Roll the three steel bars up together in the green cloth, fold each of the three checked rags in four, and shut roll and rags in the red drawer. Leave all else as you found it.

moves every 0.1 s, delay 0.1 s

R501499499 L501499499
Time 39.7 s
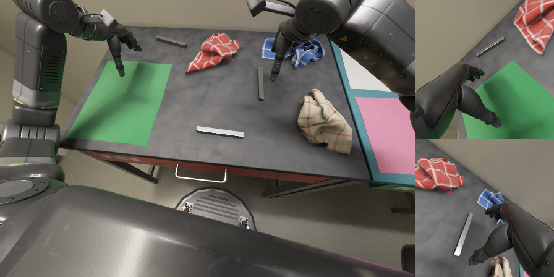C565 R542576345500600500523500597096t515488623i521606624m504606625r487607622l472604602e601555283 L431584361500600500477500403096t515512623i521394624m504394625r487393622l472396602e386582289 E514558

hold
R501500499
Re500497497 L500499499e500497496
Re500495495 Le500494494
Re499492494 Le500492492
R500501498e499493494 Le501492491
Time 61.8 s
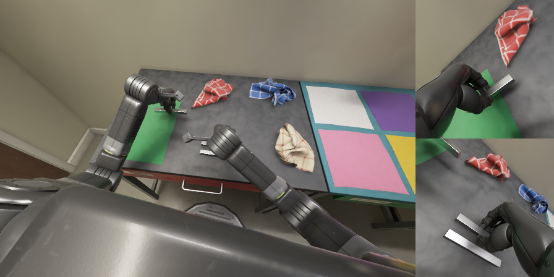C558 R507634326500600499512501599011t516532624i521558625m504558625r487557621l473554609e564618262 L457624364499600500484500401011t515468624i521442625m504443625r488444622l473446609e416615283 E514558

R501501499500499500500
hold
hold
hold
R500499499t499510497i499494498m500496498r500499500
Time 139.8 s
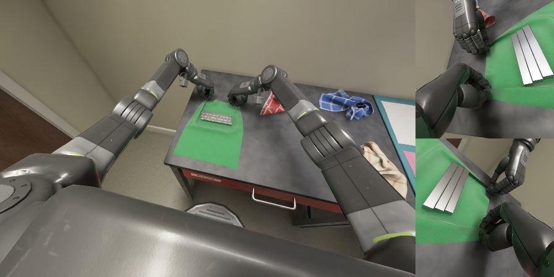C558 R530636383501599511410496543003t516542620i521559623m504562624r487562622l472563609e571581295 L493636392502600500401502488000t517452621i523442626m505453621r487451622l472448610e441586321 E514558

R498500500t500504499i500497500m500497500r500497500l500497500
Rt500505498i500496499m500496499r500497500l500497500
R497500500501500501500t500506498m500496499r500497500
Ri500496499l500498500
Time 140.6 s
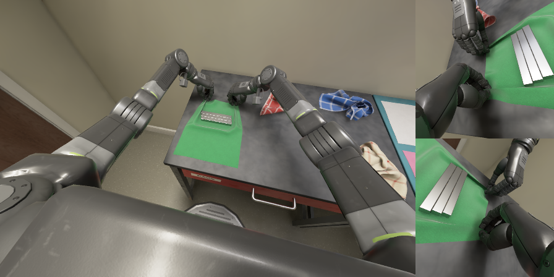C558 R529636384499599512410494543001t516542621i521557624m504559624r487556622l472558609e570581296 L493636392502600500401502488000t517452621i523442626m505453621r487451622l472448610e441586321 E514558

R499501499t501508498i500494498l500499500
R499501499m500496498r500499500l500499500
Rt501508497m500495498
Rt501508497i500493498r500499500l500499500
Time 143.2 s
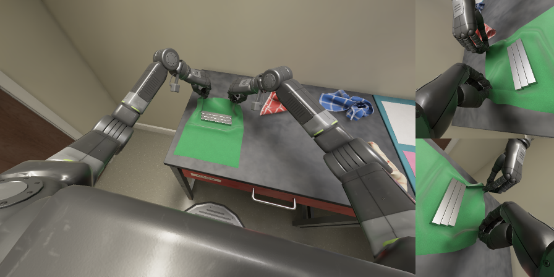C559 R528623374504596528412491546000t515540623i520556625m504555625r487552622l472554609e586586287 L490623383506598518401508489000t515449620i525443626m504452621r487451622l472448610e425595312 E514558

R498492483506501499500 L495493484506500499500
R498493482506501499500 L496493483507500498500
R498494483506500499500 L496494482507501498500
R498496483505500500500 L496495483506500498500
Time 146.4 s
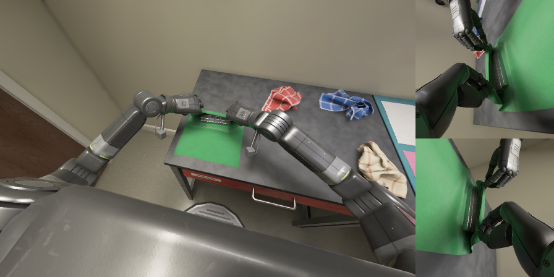C558 R525624351511581558412481543001t515540623i521556625m504556625r487551622l472553609e599600264 L483624360515581557402520498000t515448620i524443627m504451622r487451622l472448610e401608282 E514558

R499511490508500498500 L497512490508500499500
R500511491507500498500i500496499 L498511491507500499500
R500511493507500499500m500497499 L498510493506500499500
R501509495505500499500t501506498r500499500 L498509495505500499500
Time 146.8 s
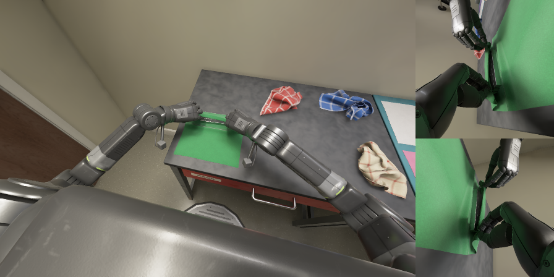C558 R524629348513575565412479541001t515540624i521556625m504556626r487550622l472552609e598605258 L482629357517575564402522500000t514448620i522442627m504451622r487451622l472449610e398609274 E514558

R501507496504500499500i500495499l501499500 L499507497504500499500
Rm500496499
R501502498 L500501499
Rt500507498
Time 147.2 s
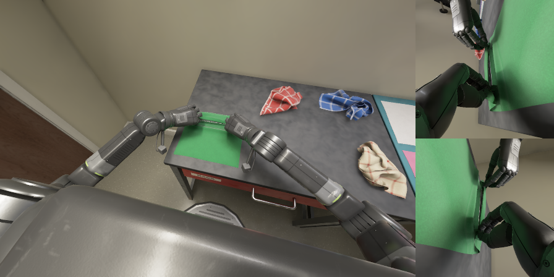C558 R524631347513571569411478540001t516540624i521556626m504555626r487550622l473551609e598608254 L482631357518572568403523501000t514448620i522442627m504451622r487451622l472449610e397610271 E514558

Rr500499500l500499500
Ri500495498
Rt500509497i500494498m501495498
Rt500507497i500495498m500497498r500501500l499501501 Lt505482490i498522491m500501500r500498500l500499500
Rt500498499i500502499m500504499r500508500l498509501 L500500500t502500498i499509495m500493502r500492500l499492500
R500500500t499488500i500510500m500511500r499521502l499517501 L500501499t501521505i499494499m500488503r500484500l499484500
R500501499t499485501i500513500m500513500r500515500l501518500 L500501499501500500500t501528505i499488499m499482503r500481501l501486500
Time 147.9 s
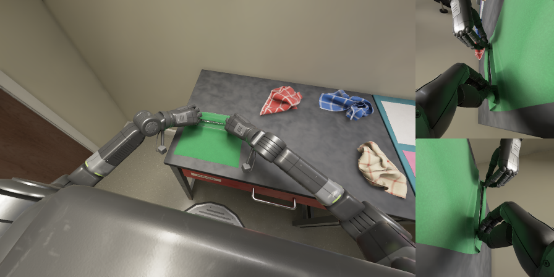C558 R524631347513571569411478540002t516539624i521556625m504556625r487551622l472553610e598608254 L482631357518572567403523501000t514448620i522442627m504450622r487449622l472447610e397610271 E514558

R500502499501500500500t499487501r501508499 L500502498t501531506i498489499m500483504r500488500l501490500
Rm500505500r501505498l501506499 Lt500517502i499493500m500490502r500494499l501493499
R501502499 L501502499t500504500i500499500
R500501499 Lr500499500l500497500
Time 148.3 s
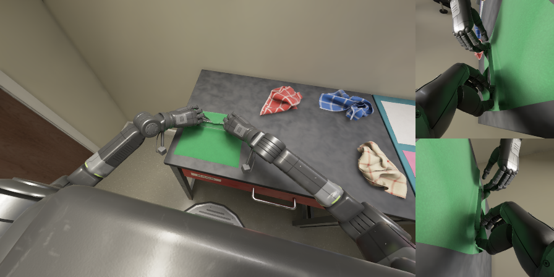C558 R524632347514571569411478540028t515525625i521569625m504568625r488566622l472570610e597609253 L481632356518571568403523501030t516477625i521430625m504432625r487432622l472431609e397610270 E514558

R500502499 L501502499501500500500
R500501500501500500500
L500501499
R500500499
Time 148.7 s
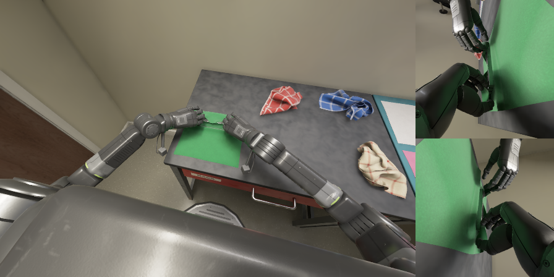C558 R524633346514571570411477540030t515525625i521569625m504569625r488570621l472571609e597609252 L481633356518570569403523502030t515476624i521431626m504431626r487430622l472428609e397610270 E514558

R500500499 L500501500
hold
R501500500
hold
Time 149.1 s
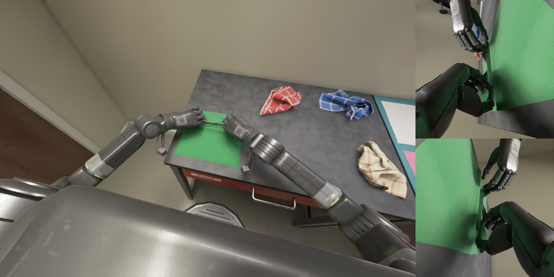C558 R524633346514570570411477540030t515525625i521569625m504569625r488570621l472571609e597609252 L481633356518570569403523502030t515476624i521431626m504431626r487430622l472428609e397610270 E514558

hold
hold
hold
R500500501
L501500501
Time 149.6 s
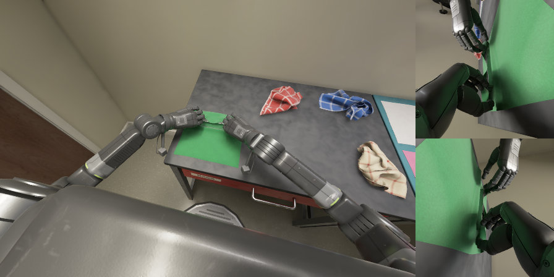C558 R524633346514570570411477540030t515525625i521569625m504569625r488570621l472571609e597609252 L481633356518570569403523502030t515476624i521431626m504431626r487430622l472428609e397610270 E514558

hold
hold
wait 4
R501498496499500500500t500496500i500504500m500504500r500504500l500504500 L499498496499500500500t500504500i500495500m500496500r500496500l500496500
R501496491497500500500 L497496492498500500500
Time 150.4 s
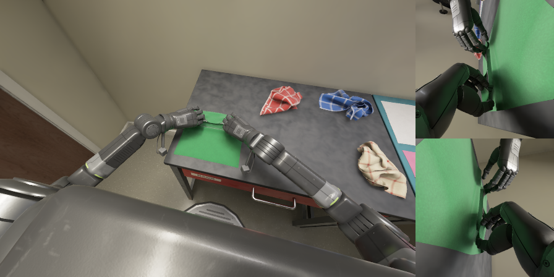C558 R524633347514570570411477540030t515525625i521569625m504569625r488570621l472571609e597609252 L482633357518570569403523502030t515476624i521431625m504431626r487430622l472428609e397610270 E514558

R500494486495500501500 L495493487496500501500
R500491483494501502500 L494491485493499501500i500499500
R499489482492502504500 L494489484490498501500
R500488483489504505500 L494488484488497501500
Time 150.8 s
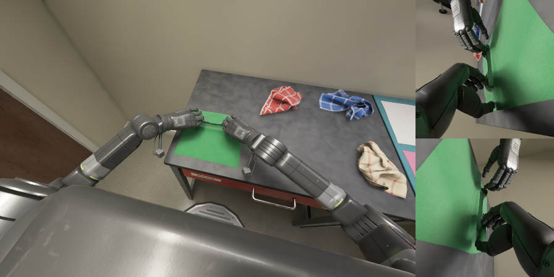C558 R524632342513574566412479542037t515521625i522573625m504573625r488574621l472575609e599608251 L480631352517574565403522500037t515479624i521426625m504427626r487427622l472425609e395609268 E514558

R500487484487505506500 L494488484487496501500
R500487484487505505500 L495487485487496501500
R500487485488505505500 L496487487487496501500
R500488487489504505500 L496487488488497501500
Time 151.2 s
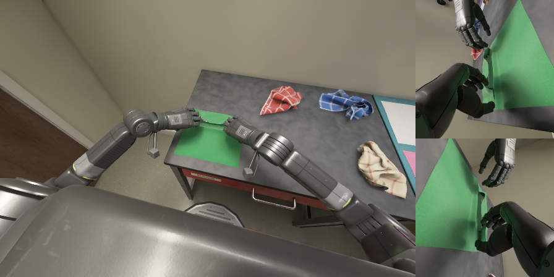C558 R524627335511584554416479549037t515521625i522573625m504573625r488574621l472575609e600607252 L477628346514583553403521492038t515480624i521427625m504427626r487427622l472424609e393607268 E514558

R500490490492504504500 L497490491491498500500
R500492493494503503500 L498492493493498500500
hold
R500497499
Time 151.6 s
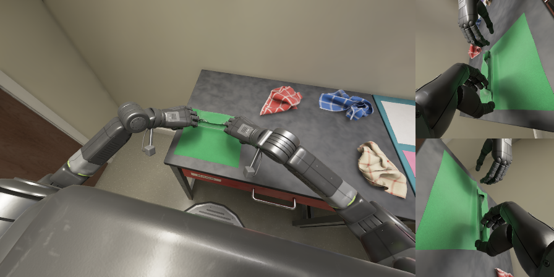C558 R523624331509590543419481556037t515521625i522573625m504573625r488574621l472575609e600607254 L476624342512590543403519487038t515480624i521427625m504427626r487427622l472424609e392606270 E514558

R500500500499500500500
hold
hold
hold
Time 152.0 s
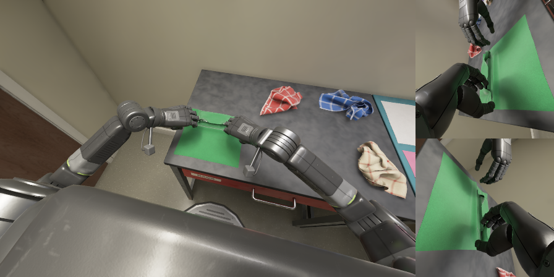C558 R523624330509590542420482557037t515521625i522573625m504573625r488574621l472575609e599607254 L476624341511590542403519486038t515480624i521427625m504427626r487427622l472424609e392606271 E514558

R500500496497498500500 L500500496497502501500
R499500492494496501500 L499500492494504502500
R497502486490494501500 L498502487490506504500
R496504483487492502500 L498504483487508505500
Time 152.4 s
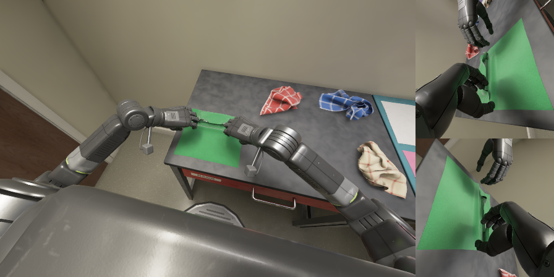C558 R523624328507592538418484555037t515521625i522573625m504573625r488574621l472575609e600606255 L475624339511592537402517488038t515480624i521427625m504427626r487427622l472424609e391605272 E514558

R496506480485491502500 L497506480485509506500
R496507480485491502500 L497506479485509505500e499495510
R495508479486491502500 L497508478486509505500
R494509478486491502500 L497510477487509505500
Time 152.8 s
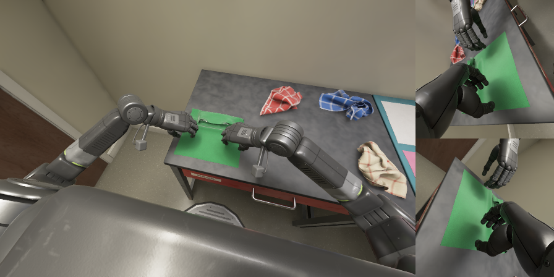C558 R521627320502598520412492548037t515521625i522573625m504573625r488574621l472575609e602603257 L474626331508598518400509497038t515480624i521427625m504427626r487427622l472424609e390601276 E514558

R494511478488492502500 L496511478489508505500
R495511480489492501500 L496511479490507504500
R496510483492494501500 L496510483492506503500
R497507488494495501500 L497508487494505502500
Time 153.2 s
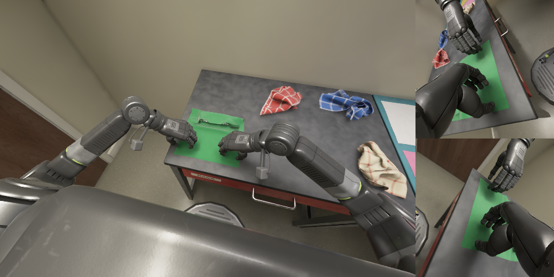C558 R518631312499600505408497539037t515521625i522573625m504573625r488574621l472575609e602602257 L472631323504600504400503506038t515480624i521427625m504427626r487427622l472424609e390601277 E514558

R499505493 L499504493
R500502497498499500500
L501499499
hold
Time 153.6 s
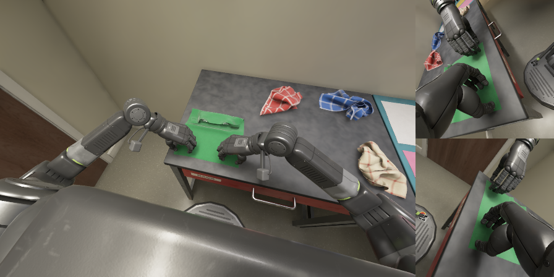C558 R518633309498600501407498536037t515521625i522573625m504573625r488574621l472575609e602602257 L472632320502600500400502509038t515480624i521427625m504427626r487427622l472424609e389600277 E514558

hold
R501500500 L500501500
R501502500 L501503500
R501504500 L501505500
R500506500 L501505500
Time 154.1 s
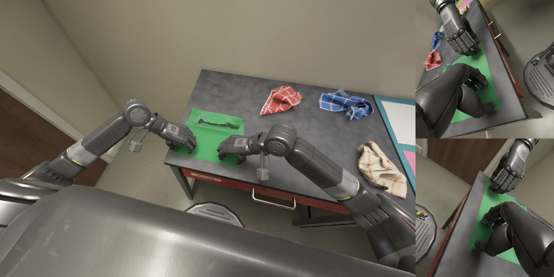C558 R518633309498600501407498536037t515521625i522573625m504573625r488574621l472575609e602603257 L472633320502600500400502509038t515480624i521427625m504427626r487427622l472424609e389600277 E514558

R500507500 L501506500
R500507500 L501506500
R501505500 L501505499
R501503500 L501503499
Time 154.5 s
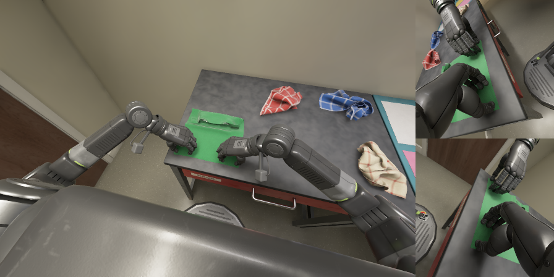C558 R518636309498600501407498536038t515521624i522573625m504573625r488574621l472575609e602603256 L472636320502600500400502509038t515480624i521427625m504427626r487427622l472424609e390601276 E514558

hold
hold
R501503500t501500500 Lt500499500
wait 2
R500503500t501503500i499498500m500499500r500495500l500495500 L501502500t501497500i500502500m500502500r500505500l500505500
R499503500500500501500t501510499i499495499m500497499r500494500l500494500 L502502500t501489498i500506499m500504499r500506500l500506500
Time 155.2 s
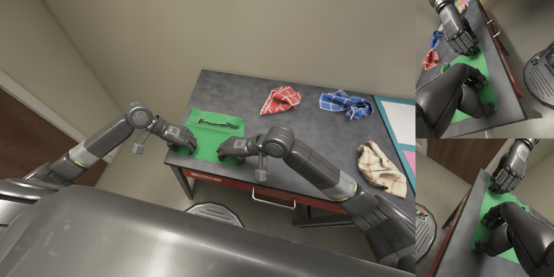C558 R518636310499600501407498536037t515521624i522573625m504573625r488574621l472575609e602603257 L472636320502600500400502509038t515480624i521427625m504427626r487427622l472424609e390601277 E514558

Rt502517497i499492499m500495499 L503502500t502482496i500510498m500506498l500506500
R499503501t502520495i500490498m500494498r500497500l500497500 L503502500499500499500t502479495i500510498m500506498r500504500
R499502501501500501500t501516496i500491498m500495499r500497500l500497500 L503501500i500508498m500505499r500503500l500503500
R499501501501500501500t500510497i500492498m500495499r500496500l500496500 L502500500500500499500t500492498i499506499m500504500r500504500l500504500
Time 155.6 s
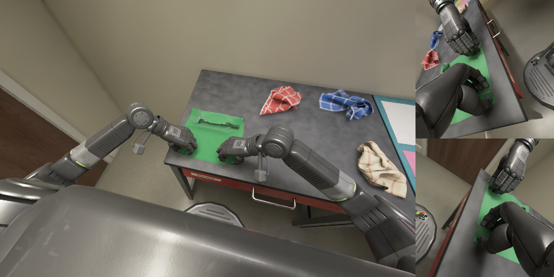C558 R517636310498600501407498536017t516535622i521566625m504568624r488568621l472569609e601604257 L473636320502600500400502509015t516465621i521435624m504433624r487433622l472431609e390602277 E514558

R499501500i500493499m500496500r500496500l500496500 L502500500500500499500t500496499i499506499m500504500r500504500l500504500
R499500501500500501500t500503499i500495499m500496500r500496500l501496500 L502500500t500497500m500504500r500504500l500504500
R499500501500500501500t500503500i500495499m500496500r500496500l501497500 L503500500500500499500t500497500i500503500m500504500r500503500l500503500
R499500501500500501500l500497500 L503500500t500496500i500503500m500504500r500503500l500503500
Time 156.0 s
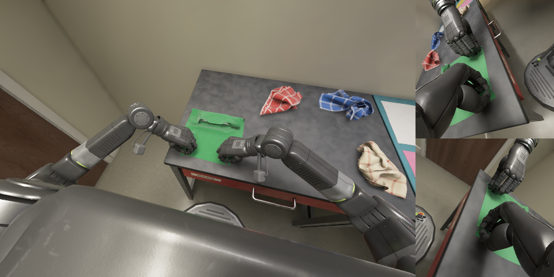C558 R516636310497600502407496536002t516544619i521559623m504563624r488563621l472565609e601604256 L473636320504600499401504509002t517457619i520442623m504437624r487437622l472435610e391602276 E514558

Rt501504499i500495499m500497500r500497500l500497500 L503500500500500499500t500496499i500504499m500504499r500503500l500503500
R499500500500500501500t501505499m500497500r500497500l500497500 Lt500495498i500505498m500504499r500504500l500504500
R498500501i500494499 L503500500t500494498i500506498m500504499
R498501501500500501500t500506498m500497499r500498500l500498500 L503500500500500499500i500506499
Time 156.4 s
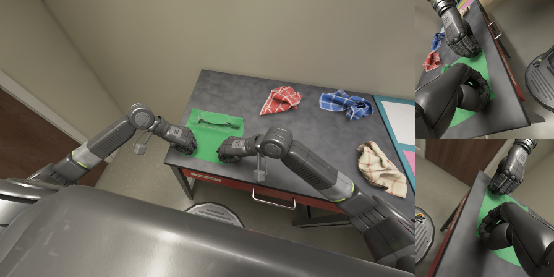C558 R516636310496600502407495536000t516545620i521558624m504559624r488559621l472561609e601604256 L474636320505600499401505509000t516456620i520442623m504441624r487441622l472439610e391603276 E514558

R498501501i499493498r500498500l500498500
R499501500501500501500t500507498i499493498m500498500r500498500l500498500 L502500500t500493498i500507498m501503500r500502500l501502500
R499501501 L503500500i500507498
R499501501t501508497i500492498m500498500r500499500l500499500 L503500499500500499500
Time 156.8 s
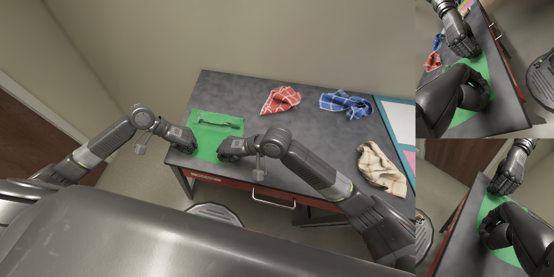C558 R515636311495600502407494536000t516545620i520558624m504557623r488557621l472558609e600605257 L475636320506600499401506509000t516456620i521443624m504443624r487443622l472441610e391603276 E514558

R498501501i500491497m500497499r500498500l500498500 L503500499t501492497i500508498m500504499r500502500l500502500
R498501501500500501500t501509496 Lt501491497
Ri500491497r500498500 L502500500i499508497
Rl500499500 Li499509497m500504499r500502500l500501500
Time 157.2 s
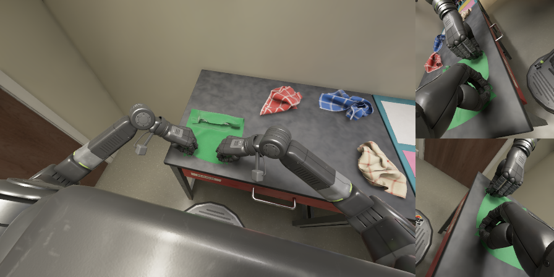C558 R514636311494600503407493536000t516545621i521558625m504556624r488555621l472556609e600605257 L476636319507600500401507509000t516456621i521443625m504444624r487446622l473444610e392603276 E514558

Lt501490496l500501500
hold
Ri499490497 Li499510497l500501500
Ll500501500
Rm501498500 Lt501489496m500504499r500501500
Li500510496l500501500
Rt501510496m500497499r500499500l500499500
Lt501488495i500511496m500504498r500501500l500501500
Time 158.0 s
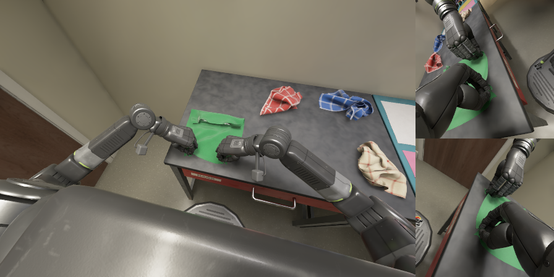C558 R514636311493600503407492536000t517545621i521558625m504555624r488553621l472555609e600605256 L476636319507600500401507509000t516455622i521443625m504446625r487449622l472446610e392603276 E514558

hold
R501498500 L500498501l500501500
R502492501499501499500 L500492502500499500500
R502483503i499490496 L500483504
R502474505500502499500t501511496 L501474505500498501500
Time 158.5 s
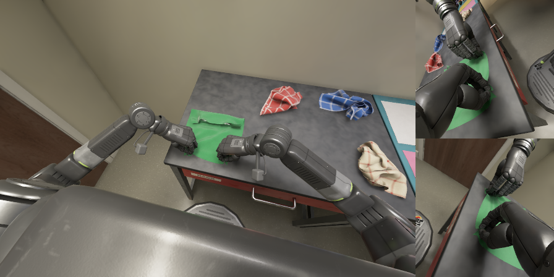C558 R514635311494600502407493537000t517545621i521558625m504554623r488553621l472555609e600605257 L476635320507600499401507509000t516455622i522444625m504447624r487449622l472447610e392603276 E514558

R503469506500502499500 L502469507500498502500
R504469507500502499500 L502469508500498502500
R504470509499502499500i500489496r500499500l500499500 L502470510500498501500e507496517
R504470511499503500500m501497499 L503470512500497500500
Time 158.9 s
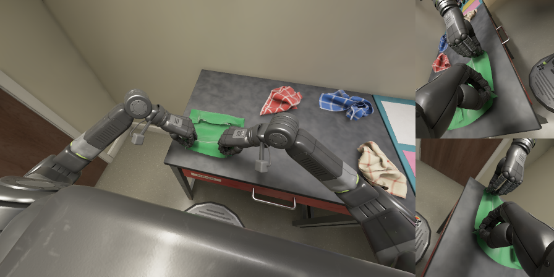C558 R515624313495600503408494539000t516546621i520558625m504555624r488553621l472555609e600601262 L476624322505600500400505506000t516455622i522444625m504447624r487449622l472448610e392601282 E514558

R504471514500503500500 L504471514500497500500
R505471516500503500500 L504471517500497500500
R506472518500503500500 L504472518500497500500
R506473519500503500500 L505473519500497500500
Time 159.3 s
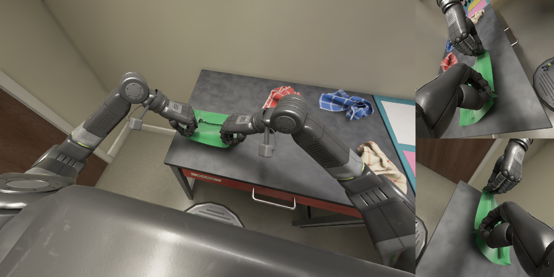C558 R516613319495600502409495542000t517546621i521558625m504555624r488552621l472554609e600597268 L477613328506600500400506503000t516455622i522444625m504446624r487449622l472448610e395599289 E514558

R506475520500503500500i499488496 L505476520500497500500
R506479521500503500500 L506479520500497500500
R506481522500503500500 L506481522500497500500
R507483524500504500500 L506482524500496500500m501504498
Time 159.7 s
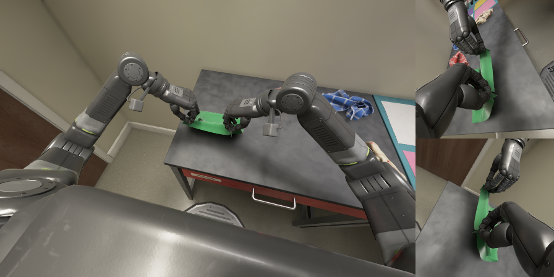C558 R518604327495600502411495546000t516546622i521558625m504555624r488552621l472554609e599592274 L479604336506600500400506499000t516455622i522444625m503446625r487449622l472448610e399596297 E514558

R507484526501504500500 L506484526500496500500
R508484528501504500500t501511495 L507484528500496500500
R508486528501504500500 L508486529501496501500
R509487529500504500500 L508487530501496500500
